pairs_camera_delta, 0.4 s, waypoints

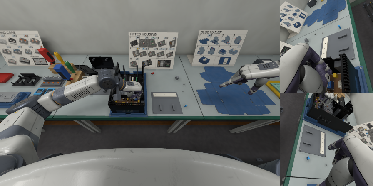R 431 -19 429, 0 58 82, -94 -29 20, 71, tips 15 -12 123, 15 104 124, 6 44 74, -10 41 66, -22 39 60. L -12 30 569, 16 61 77, -93 36 -9, 0, tips 21 -44 80, 17 -48 125, 6 -43 75, -10 -40 66, -22 -38 60. Base. Head 0 54. Camera 613, 0 -58 -81

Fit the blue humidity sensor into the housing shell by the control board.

R: position x=-9 y=+6 z=+18 rotation rx=-1.0 ry=-2.3 rz=-3.3 grip=-16 thumb thumb_x=+0 thumb_y=+13 thumb_z=+1 index index_x=+0 index_y=-12 index_z=+1 middle middle_x=+0 middle_y=+0 middle_z=+0 ring ring_x=+0 ring_y=+0 ring_z=+0 little little_x=-1 little_y=+0 little_z=+1 | L: position x=-23 y=-3 z=-8 rotation rx=+0.5 ry=-0.4 rz=+0.3 thumb thumb_x=+0 thumb_y=+0 thumb_z=+0 index index_x=+0 index_y=+0 index_z=+0 middle middle_x=+0 middle_y=+0 middle_z=+0 ring ring_x=+0 ring_y=+0 ring_z=+0 little little_x=+0 little_y=+0 little_z=+1 | base forward=+0 left=+0 turn_left=+0.0 | head pan=+0.0 tilt=-0.1
